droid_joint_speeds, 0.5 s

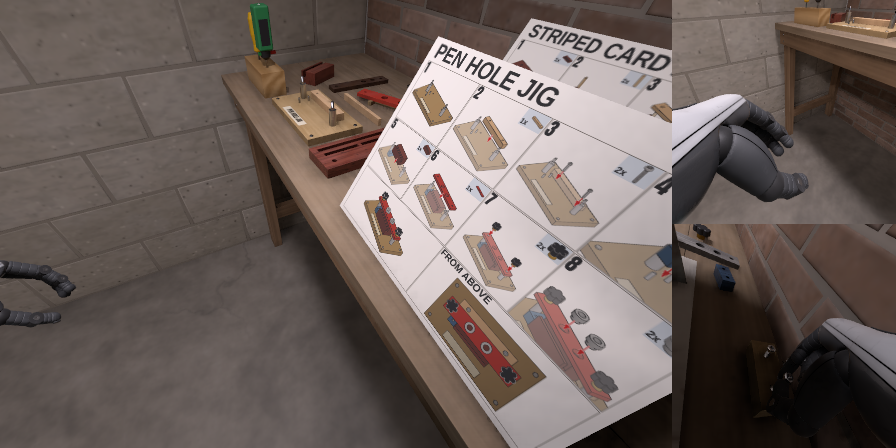R joints 64 66 -28 68 73 -62 5, 623 -561 890, 13 15 -98, 97 -21 10, 0, tips 18 36 106, 19 52 108, 7 44 65. L joints -9 46 39 111 83 -66 18, 449 428 827, 16 -62 -77, -97 -24 0, 34, tips 15 -22 124, 21 -71 125, 4 -72 125. Torso joints 181. Base. Head 0 45. Camera 207 0 1235, 71 0 -70, 0 -100 0

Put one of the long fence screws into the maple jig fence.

[-0.03, 0.08, 0.05, 0.04, 0.10, -0.04, -0.09, 1.00, 0.000, 0.000, 0.000, 0.000, 0.000, 0.000, 0.000, 0.000, 0.000, 0.00, 0.00, 0.00, 0.00, 0.00, 0.00, 0.00, 0.64, 0.000, 0.000, 0.000, 0.000, 0.000, 0.000, 0.000, 0.000, 0.000, 0.000, 0.000, 0.000, 0.000, 0.00, 0.00]
